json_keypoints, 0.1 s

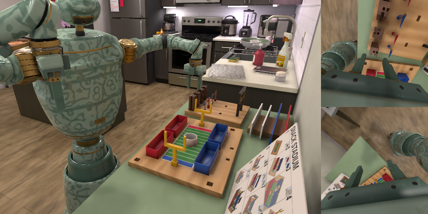R 429 -272 347, 1 0 -100, -97 26 -1, 71. L 346 483 170, 0 -1 -100, 98 19 -1, 48. Base. Camera 993 -480 566, -62 67 -41, 73 68 0
{"right": {"points": [427.4, -272.9, 466.7, 472.7, -284.2, 347.1, 384.8, -260.6, 346.2]}, "left": {"points": [346.3, 484.2, 289.8, 379.2, 489.1, 169.6, 312.6, 476.2, 170.0]}, "base": [0.0, 0.0, 0.000]}

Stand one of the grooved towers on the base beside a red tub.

{"right": {"points": [427.6, -273.1, 466.5, 473.0, -284.4, 347.0, 385.2, -260.8, 346.0]}, "left": {"points": [343.3, 488.9, 263.9, 376.3, 494.4, 143.7, 309.8, 480.7, 144.0]}, "base": [0.1, 0.0, 0.000]}
